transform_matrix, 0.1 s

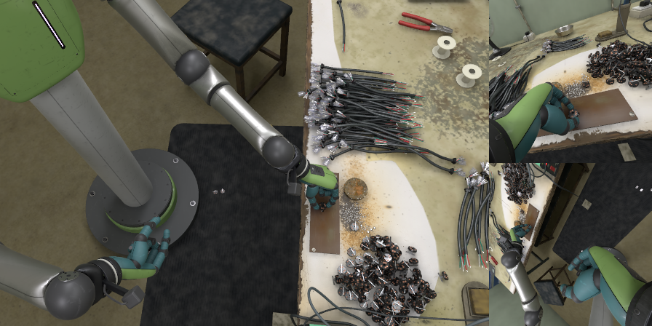R 565 -25 251, -48 85 -21, 38 -1 -93, 20, tips 15 23 124, 15 71 125, 6 44 74, -10 41 66, -21 39 60. L 714 335 21, 31 -18 -93, -58 -82 -3, 8, tips 16 -31 125, 15 -65 125, 7 -44 68, -10 -41 61, -21 -40 55. Camera 877 -27 1031, -35 26 -90, 67 74 -5
right matrix: 0.788 0.379 -0.485 0.565 0.529 -0.014 0.849 -0.025 0.315 -0.925 -0.212 0.251; gripper: 0.020; thumb: 0.015 0.023 0.124; index: 0.015 0.071 0.125; middle: 0.006 0.044 0.074; ring: -0.010 0.041 0.066; little: -0.021 0.039 0.060
left matrix: 0.758 -0.575 0.308 0.714 -0.546 -0.817 -0.184 0.335 0.358 -0.029 -0.933 0.021; gripper: 0.008; thumb: 0.016 -0.031 0.125; index: 0.015 -0.065 0.125; middle: 0.007 -0.044 0.068; ring: -0.010 -0.041 0.061; little: -0.021 -0.040 0.055

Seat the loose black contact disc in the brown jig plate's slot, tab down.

left matrix: 0.758 -0.575 0.309 0.714 -0.546 -0.818 -0.184 0.335 0.358 -0.030 -0.933 0.019; gripper: 0.000; thumb: 0.015 -0.033 0.124; index: 0.015 -0.063 0.125; middle: 0.007 -0.044 0.069
